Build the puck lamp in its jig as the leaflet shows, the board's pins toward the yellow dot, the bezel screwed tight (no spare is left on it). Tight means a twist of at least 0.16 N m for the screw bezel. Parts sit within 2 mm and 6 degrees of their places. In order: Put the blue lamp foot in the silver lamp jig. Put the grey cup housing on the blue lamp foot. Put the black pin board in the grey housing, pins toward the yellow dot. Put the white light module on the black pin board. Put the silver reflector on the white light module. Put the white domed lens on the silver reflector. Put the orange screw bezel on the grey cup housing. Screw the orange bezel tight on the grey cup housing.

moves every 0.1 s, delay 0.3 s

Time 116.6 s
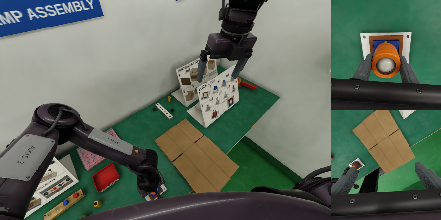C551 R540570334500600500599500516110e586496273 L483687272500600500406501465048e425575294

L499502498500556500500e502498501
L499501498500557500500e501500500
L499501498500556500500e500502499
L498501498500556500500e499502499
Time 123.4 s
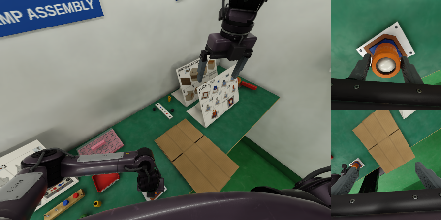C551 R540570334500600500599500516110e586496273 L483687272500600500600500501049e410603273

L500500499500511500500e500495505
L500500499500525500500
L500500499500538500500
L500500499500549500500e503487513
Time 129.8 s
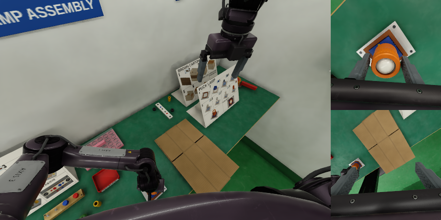C551 R540570334500600500599500516110e586496273 L483688272500600500401500486058e412597278

L499499499500444500500e500500500
L500500499500445500500e500500500
L500500498500445500500e500501499
L500499499500445500500e501498502
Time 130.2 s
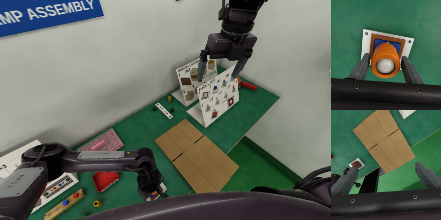C551 R540569334500600500599500516110e586496273 L483687272500600500445500417058e411599276

L499499499500444500500e500500500
L500499499500445500500e500499501
L500500498500445500500e500500500
L500500499500445500500e500499501
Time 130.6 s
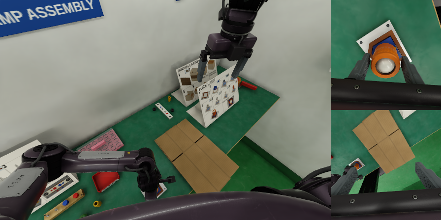C551 R540570334500600500599500516110e586496273 L483687272500600500535500406058e411600276

L499500499500444500500
L499499500500449500500
L499499499500457500500e498508491
L499499499501470500500
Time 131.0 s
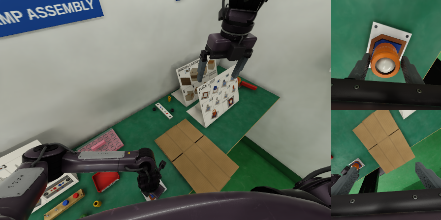C551 R540570334500600500599500516110e586496273 L483688272500600500589500454058e411601275

L500500499501486500500
L500500499
hold
hold
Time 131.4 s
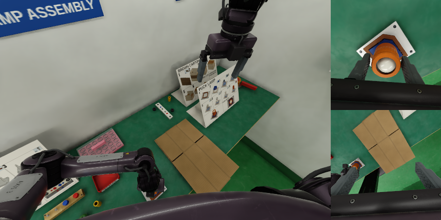C551 R540570334500600500599500516110e587496274 L483688272500600500600500499058e410604272

L500499499500500500486
hold
L499500499
hold
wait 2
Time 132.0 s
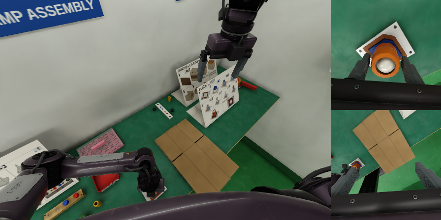C551 R540570334500600500599500516110e586496273 L483687272500600500600500499049e410604272

L499500499500507500494
L499501499500520500500
L500501499500534500500
L500501499500546500500e503488513
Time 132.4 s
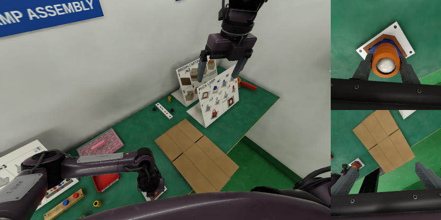C551 R540570334500600500599500516110e586496274 L483687272500600500600500495049e410603272

L500501499500553500500
L500501498500555500500
L500501498500555500500e506485515
L500501498500555500500
